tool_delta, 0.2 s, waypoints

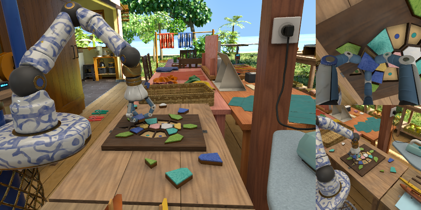R -87 306 842, 6 99 9, 54 4 -84, 35, tips 0 -26 132, 21 12 132, -22 12 132. Base. Camera 348, -1 28 96, 100 4 0

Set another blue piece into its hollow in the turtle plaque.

R500500502500500500486t500503498i494498497m506498497 B500499500
